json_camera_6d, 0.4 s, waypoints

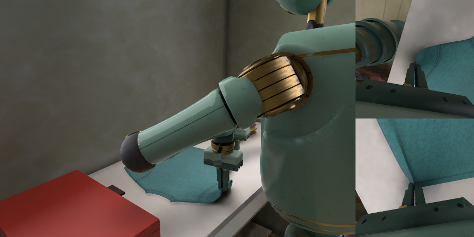R 234 144 1155, 6 95 30, -84 -12 53, 5. L 144 212 889, 6 95 31, -84 -12 53, 5. Base. Camera 1312, -3 -95 -32
{"right": {"position": [0.234, 0.144, 1.155], "rotation": [-0.543, 0.280, -0.791, -0.838, -0.118, 0.533], "gripper": 0.005}, "left": {"position": [0.144, 0.212, 0.889], "rotation": [-0.541, 0.286, -0.791, -0.839, -0.121, 0.531], "gripper": 0.005}, "base": [0.000, 0.000, 0.000]}

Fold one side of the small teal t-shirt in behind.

{"right": {"position": [0.228, 0.134, 1.156], "rotation": [-0.543, 0.275, -0.793, -0.830, -0.034, 0.557], "gripper": 0.007}, "left": {"position": [0.124, 0.182, 0.891], "rotation": [-0.542, 0.283, -0.792, -0.833, -0.053, 0.551], "gripper": 0.006}, "base": [0.000, 0.000, 0.000]}
